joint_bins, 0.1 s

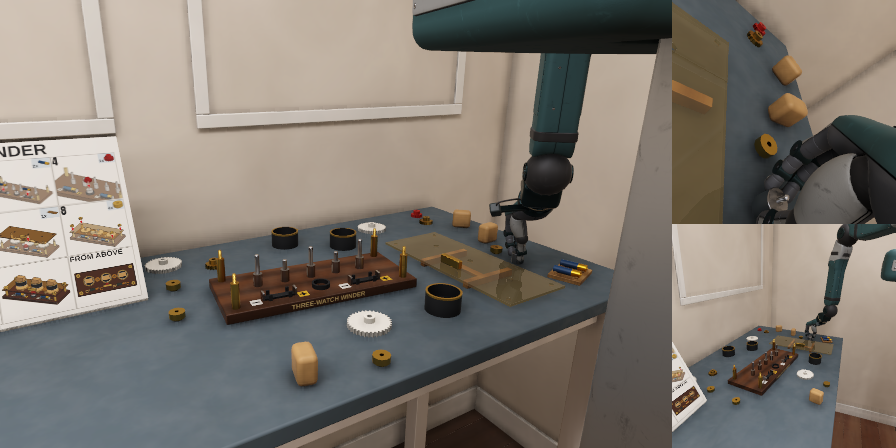R joints 25 86 92 -41 -10, 541 -211 25, 6 -14 -99, 95 -28 10, 16, tips 14 31 124, 24 61 126, 6 62 125. Torso joints 943. Base. Camera -297 356 385, 93 -20 -31, -21 -98 1

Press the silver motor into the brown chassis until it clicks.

124 122 136 125 128 2 128 128 128 128 128 128 128 128 128 128 128 128 128
